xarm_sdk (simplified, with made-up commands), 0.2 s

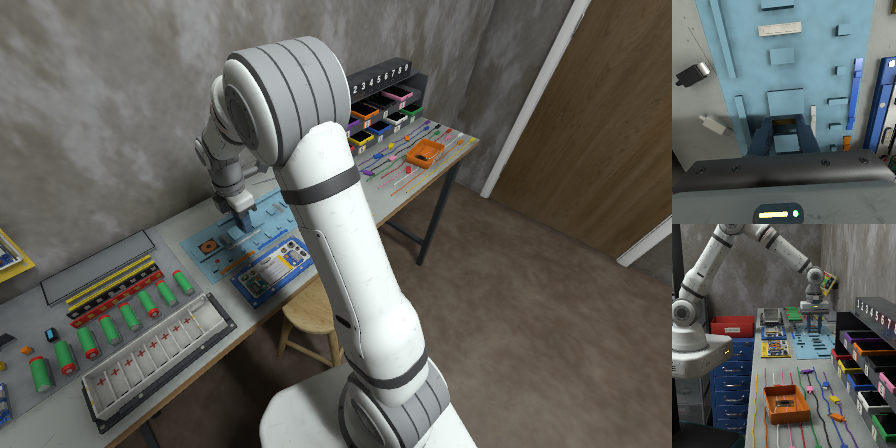R 561 150 12, 0 0 -100, -92 -39 0, 30. Camera -3 120 557, 63 -26 -73, -38 -92 0
arm.set_servo_cartesian([560.5, 150.2, 12.0, -180.0, 0.0, -67.2])
arm.set_gripper_position(235)

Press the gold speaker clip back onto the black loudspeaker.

arm.set_servo_cartesian([560.5, 150.3, 11.8, -180.0, 0.0, -67.2])
arm.set_gripper_position(169)
